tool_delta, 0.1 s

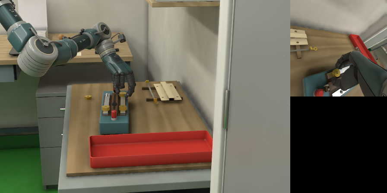R -77 542 1635, 0 100 0, 75 0 -67, 34, tips 15 22 124, 24 71 125, 6 72 126, -10 40 66, -21 39 59. Base. Camera 623, 0 32 95, 100 0 0

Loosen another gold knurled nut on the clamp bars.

R500500501500500500490t500505500i500495500m500495500r500500500l500500500 B500500500
